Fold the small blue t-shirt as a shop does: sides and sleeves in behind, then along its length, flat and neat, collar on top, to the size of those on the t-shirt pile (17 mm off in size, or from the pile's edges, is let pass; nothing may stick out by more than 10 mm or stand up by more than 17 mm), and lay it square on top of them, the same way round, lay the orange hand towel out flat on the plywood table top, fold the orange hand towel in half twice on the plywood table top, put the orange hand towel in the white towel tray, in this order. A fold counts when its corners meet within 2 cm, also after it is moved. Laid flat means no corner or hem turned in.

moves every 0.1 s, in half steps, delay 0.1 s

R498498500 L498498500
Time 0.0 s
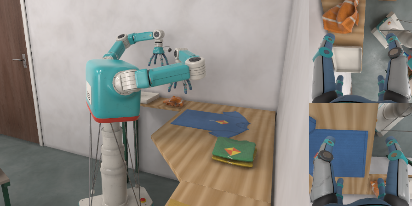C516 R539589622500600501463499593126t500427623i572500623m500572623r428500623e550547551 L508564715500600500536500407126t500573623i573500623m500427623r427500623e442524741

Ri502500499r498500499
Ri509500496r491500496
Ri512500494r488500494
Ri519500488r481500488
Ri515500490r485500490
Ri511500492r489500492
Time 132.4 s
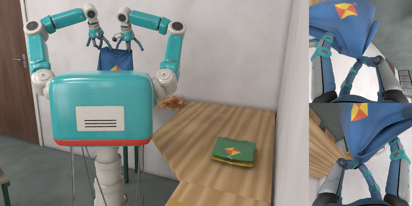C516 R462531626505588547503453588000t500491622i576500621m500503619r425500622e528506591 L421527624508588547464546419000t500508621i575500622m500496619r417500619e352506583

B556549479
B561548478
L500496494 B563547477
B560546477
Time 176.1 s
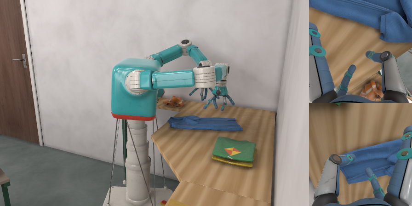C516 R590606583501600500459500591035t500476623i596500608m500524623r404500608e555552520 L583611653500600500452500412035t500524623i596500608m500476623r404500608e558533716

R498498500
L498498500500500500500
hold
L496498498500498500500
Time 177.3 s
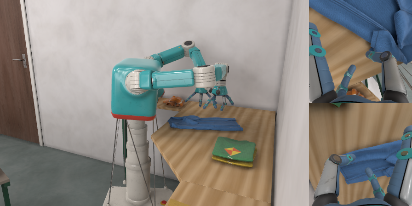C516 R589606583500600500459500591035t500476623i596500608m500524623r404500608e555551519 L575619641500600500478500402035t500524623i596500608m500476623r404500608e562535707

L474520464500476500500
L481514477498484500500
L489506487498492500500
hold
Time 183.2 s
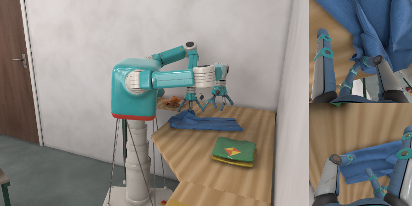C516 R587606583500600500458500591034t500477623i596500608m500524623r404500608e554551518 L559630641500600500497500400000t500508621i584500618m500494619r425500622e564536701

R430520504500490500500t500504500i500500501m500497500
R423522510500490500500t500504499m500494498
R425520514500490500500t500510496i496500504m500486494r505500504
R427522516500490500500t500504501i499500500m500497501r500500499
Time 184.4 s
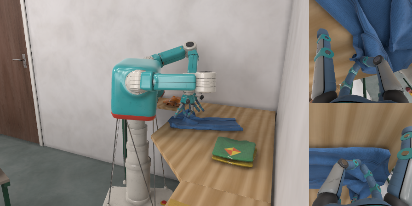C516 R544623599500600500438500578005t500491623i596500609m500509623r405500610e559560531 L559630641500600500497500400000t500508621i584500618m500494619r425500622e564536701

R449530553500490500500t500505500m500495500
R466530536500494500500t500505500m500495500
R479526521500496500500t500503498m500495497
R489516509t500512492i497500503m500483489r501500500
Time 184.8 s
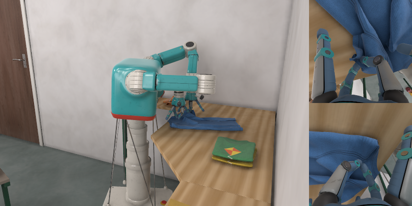C516 R536629608500600500433500575000t500495624i596500608m500507624r405500610e561565541 L559630641500600500497500400000t500508621i584500618m500494619r425500622e564536701

Rt500515490i495500504m500479486r505500504
Rt500508496i495500504m500489494r508500506
Rt500503499i495500504m500495498
R498498500i495500504m500495498r501500500
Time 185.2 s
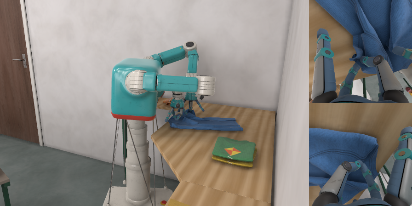C516 R534632609500600500433500574000t500497623i592500612m500505623r411500615e561566543 L559630641500600500497500400000t500508621i584500618m500494619r425500622e564536701

R498510500t500503498i495500504m500495497r496500497
R498522500t500503498i495500503m500495497r494500496
R498528500i498500501
R500526500t500507495m500489493r495500496
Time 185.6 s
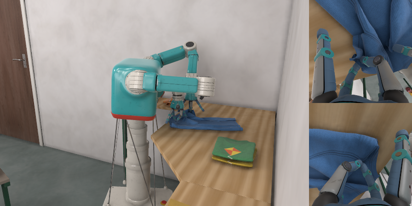C516 R534634609500600500433500574000t500496623i587500616m500506623r415500617e561568543 L559630641500600500497500400000t500508621i584500618m500494619r425500622e564536701

R498520498t500517487i499500500m500476481
R498514498t500525479i497500502m500466468r500500499
R498506494i495500503m500466468r501500501
R497502488t500524480i495500503r501500501
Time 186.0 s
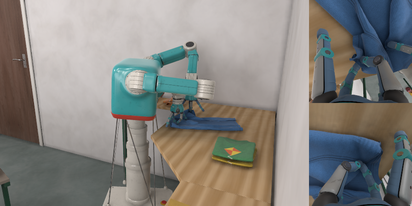C516 R534639609500600500433500574000t500498622i585500617m500505622r413500616e560571543 L559630641500600500497500400000t500508621i584500618m500494619r425500622e564536701

R495502482t500524480i494500503r501500501
R495502482i494500503
R495502482
R495502482i497500502
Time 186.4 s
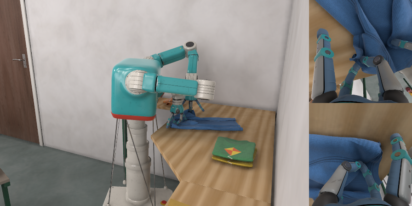C516 R534639606500600500433500574000t500498621i579500620m500505622r414500617e560571540 L559630641500600500497500400000t500508621i584500618m500494619r425500622e564536701

Rr501500501
hold
hold
Ri499500500
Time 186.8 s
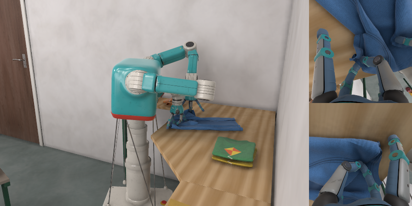C516 R534639604500600500433500574000t500498621i576500622m500505622r415500617e560571538 L559630641500600500497500400000t500508621i584500618m500494619r425500622e564536701

hold
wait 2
R498494496
R498488496t500524481m500466469
R498482500t500518487i506500497m500473478r497500498
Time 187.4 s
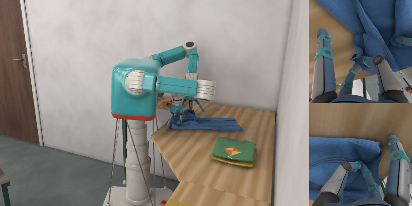C516 R534639604500600500433500574000t500498621i575500622m500505622r415500618e560571538 L559630641500600500497500400000t500508621i584500618m500494619r425500622e564536701

R498476502t500503497i512500494m500490493
R498482502500504500500t500491501i518500489m500504500r492500494
R498492504500508498500t500493501m500505501
R496496508498516498500t500489501i510500492m500510501
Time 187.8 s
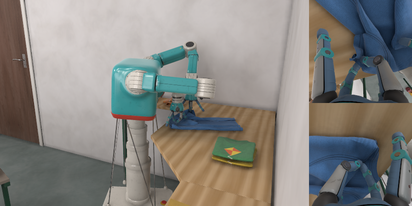C516 R533635604500600500433500575000t500495622i586500617m500505622r412500616e560568538 L559630641500600500497500400000t500508621i584500618m500494619r425500622e564536701

R491496512498524498500t500495501i506500495m500506501r497500497
R491498514498528498500t500491500m500510500r497500497
R491498512496526498500t500496500m500504500r497500497
R494498508498520498500t500492500m500508500
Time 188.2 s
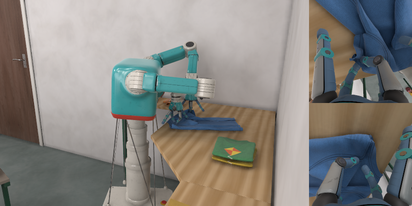C516 R532635606501600498446502584014t500486623i596500609m500514623r409500613e561569542 L559630641500600500497500400000t500508621i584500618m500494619r425500622e564536701

R496500506498512498500
R496510502500506500500
R498518500500502500500
R500518500
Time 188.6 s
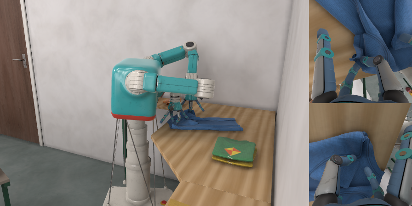C516 R531636607502600497455504589029t500478623i597500608m500521623r409500613e561571544 L559630641500600500497500400000t500508621i584500618m500494619r425500622e564536701

R498514500t500499500m500502500
R498508498500502500500
R498504496500504500500t500495500m500505501
R498502494500506500500m500506501
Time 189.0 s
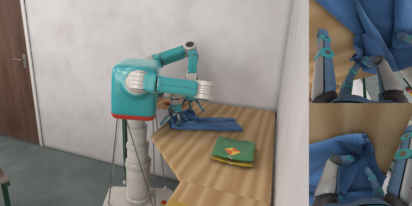C516 R532639607502600497456504590030t500478623i597500608m500521622r409500613e560573544 L559630641500600500497500400000t500508621i584500618m500494619r425500622e564536701

R496502492500508500500t500492501m500508501
R496502492502508502500t500491501m500509501
R498502492500510502500t500490501m500511501
R498502492500510500500t500490501m500512501
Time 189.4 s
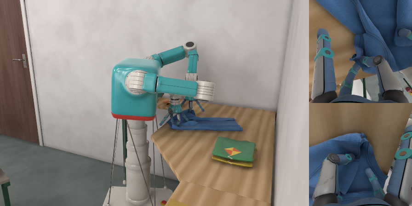C516 R532639606502600498461503592038t500474622i597500608m500525622r409500613e560573543 L559630641500600500497500400000t500508621i584500618m500494619r425500622e564536701

R496502492500510500500t500489501m500513501
R496502492500510500500t500489501m500513501
R498502492500508502500t500488501m500515501
R498502492502508502500t500490501m500514502
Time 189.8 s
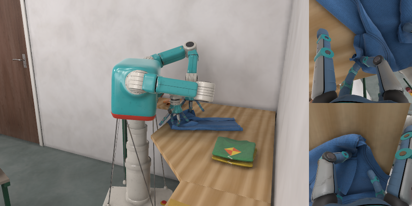C516 R532639605501600497468503595057t500463623i597500608m500533622r409500613e560574541 L559630641500600500497500400000t500508621i584500618m500494619r425500622e564536701

R496502492502510500500t500490500m500516501
R496502492500510500500m500515501
R496504492500508500500t500492500m500515501
R498502494500508500500t500496500m500506501r494500495
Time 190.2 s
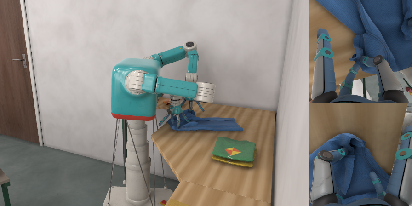C516 R531639603501600498474502597073t500455623i597500608m500541622r409500613e560574538 L559630641500600500497500400000t500508621i584500618m500494619r425500622e564536701

R498502496t500507500i498500502m500492500r495500496
Rt500516498i496500504m500479496r498500499
R498502498498502500500t500524495i495500504m500467490r503500502
Rt500521495i494500505m500472491r506500505
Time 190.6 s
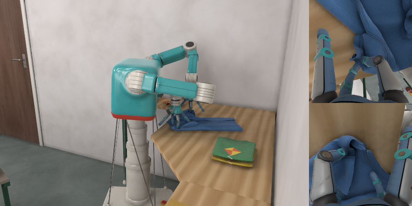C516 R531639602501600499477502597064t500459622i595500609m500537622r406500610e560574538 L559630641500600500497500400000t500508621i584500618m500494619r425500622e564536701

Rt500512498i495500504m500487497r505500504
Rt500504501i495500504m500499503r505500504
Rt500499502i495500504m500505505r505500504
Rt500499502m500505504
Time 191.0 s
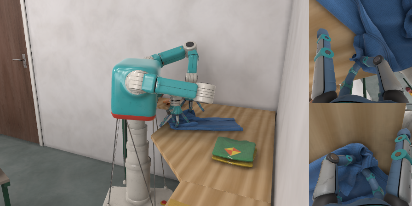C516 R531640602501600498478502597022t500478619i589500615m500514617r411500615e560574538 L559630641500600500497500400000t500508621i584500618m500494619r425500622e564536701

Rt500499502i499500501m500504503r501500501
Rt500499502i502500499r499500499
Ri504500497m500502502r497500498
Ri505500496r496500497
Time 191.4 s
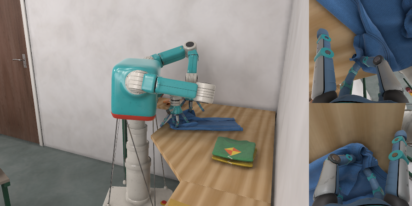C516 R531640602501600498478502597027t500478621i587500616m500518621r413500616e560574538 L559630641500600500497500400000t500508621i584500618m500494619r425500622e564536701

Rt500498501m500502501r495500496
Ri503500497r495500496
Ri501500499
Rt500497502i501500499r496500497
Ri502500499
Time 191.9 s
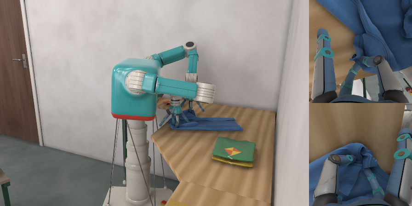C516 R531640602501600498478502597028t500478621i591500613m500519622r409500613e560574538 L559630641500600500497500400000t500508621i584500618m500494619r425500622e564536701

R500498500m500502501r497500497
R500494500i502500499
R498492500i501500499m500501501
R498492500i501500499r499500499
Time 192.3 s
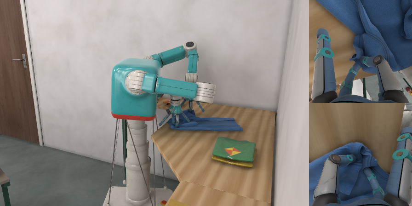C516 R531639602501600498478502597030t500477622i594500611m500521622r406500611e560574538 L559630641500600500497500400000t500508621i584500618m500494619r425500622e564536701

Ri502500498
R500494500t500493500i503500497m500511500r498500498
Rt500484500m500519500
R498494500m500518500
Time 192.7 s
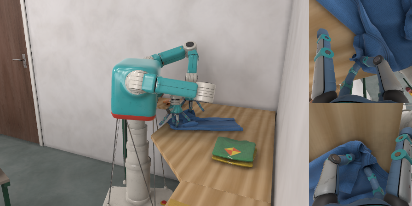C516 R531638602501600498478502597035t500474623i593500612m500523623r405500610e560573538 L559630641500600500497500400000t500508621i584500618m500494619r425500622e564536701

hold
R498494500t500499500m500503500
R502488498t500501500m500501500
R504478498t500501500m500499500
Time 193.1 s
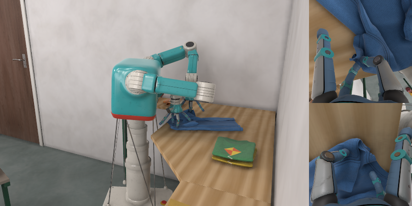C516 R531638602501600498478502597066t500460623i592500612m500539623r404500608e560573538 L559630641500600500497500400000t500508621i584500618m500494619r425500622e564536701

R510470497t500505499m500492499r501500501
R514464495t500504500m500496500r500500501
R520464495502498500500t500501500m500498500
R522466495502494500500t500509498i502500498m500488497r502500502
